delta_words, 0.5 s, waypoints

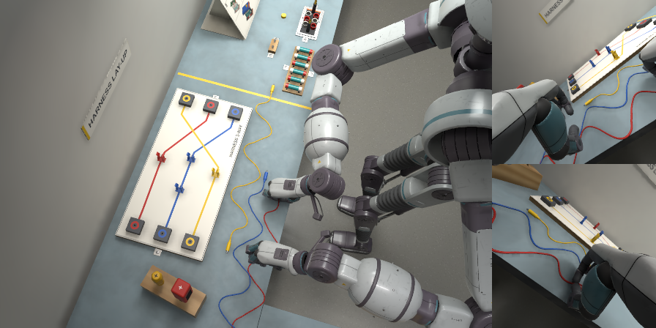R 173 1496 547, -3 99 11, -97 -6 24, 0, tips 24 46 132, 28 68 134, 9 54 82. L 107 1404 306, -23 97 -5, 93 21 -29, 13, tips 24 -34 134, 26 -82 135, 8 -55 93. Base. Camera 1495, 4 91 41, 100 -4 0

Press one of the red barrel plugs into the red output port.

R right 1 up 6 tipaway 0t501513495i502487494m500501497 L right 0 open 1t500500500i500500500m500500500 B500500500
